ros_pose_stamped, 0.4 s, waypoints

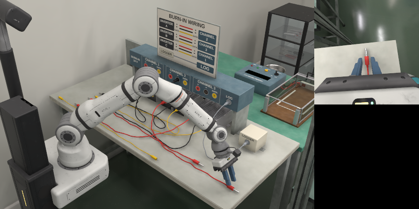R 450 -565 46, -1 -42 -91, -100 4 0, 25. Camera -623 -1156 1173, 61 59 -53, 69 -73 -1
pose: {position: {x: 0.4498, y: -0.5653, z: 0.0463}, orientation: {x: 0.677, y: -0.704, z: 0.151, w: 0.154}}
gripper: {position: 0.0248}

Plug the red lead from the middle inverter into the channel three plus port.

pose: {position: {x: 0.4503, y: -0.5651, z: 0.0141}, orientation: {x: 0.681, y: -0.700, z: 0.152, w: 0.154}}
